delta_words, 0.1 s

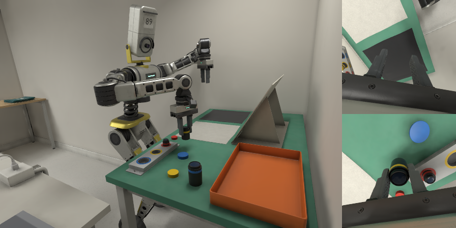R 42 283 777, 0 100 1, -83 1 -56, 35. L 198 116 1166, 0 100 0, -34 0 94, 45. Base. Camera 366, -2 25 97, 100 7 0

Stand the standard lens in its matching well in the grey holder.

R left 39 up 18 near 15 tipaway 0 close 35 L right 0 B500500500
